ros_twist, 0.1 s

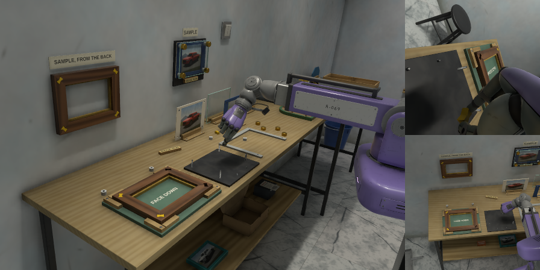R 602 -21 97, 43 0 -91, -8 100 -4, 1, tips 15 32 122, 16 62 122, 7 32 73, -8 29 66, -17 31 59. Base. Camera 309 1113 578, 30 -88 -37, -94 -35 6

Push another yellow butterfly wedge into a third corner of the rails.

twist: {linear: {x: -0.017, y: 0.235, z: -0.004}, angular: {x: 0.01, y: 0.00, z: 0.43}}
gripper: {position: 0.000}
thumb: {thumb_x: 0.000, thumb_y: 0.000, thumb_z: 0.000}
index: {index_x: 0.000, index_y: 0.000, index_z: 0.000}
middle: {middle_x: 0.000, middle_y: 0.000, middle_z: 0.000}
ring: {ring_x: 0.000, ring_y: 0.000, ring_z: 0.000}
little: {little_x: 0.000, little_y: 0.000, little_z: 0.000}
cmd_vel: {linear: {x: 0.000, y: 0.000}, angular: {z: 0.00}}
